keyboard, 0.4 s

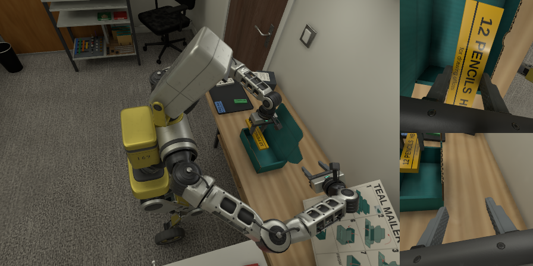R 518 767 407, -1 53 85, 91 -35 23, 60. L 334 821 622, -1 100 0, -96 -1 -27, 44. Base. Camera 919, 6 81 59, 100 -7 0

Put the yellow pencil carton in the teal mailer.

L> d15 f1 s50 x10
